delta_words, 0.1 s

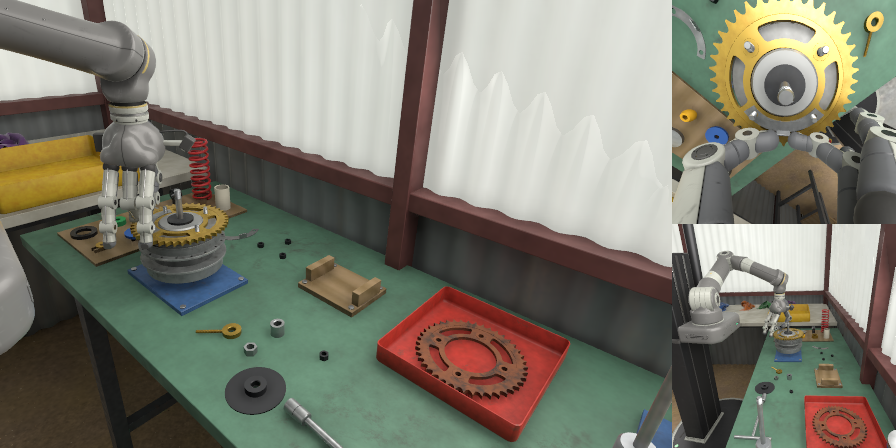R -341 359 749, 0 100 -1, 6 -1 -100, 10, tips 0 -18 158, 30 95 176, 0 15 160, -30 94 177. Base. Camera 1243, 2 44 90, 100 -5 0

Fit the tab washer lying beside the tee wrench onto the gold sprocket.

R right 0 close 1t500499500i500500500m500501500 B500500500
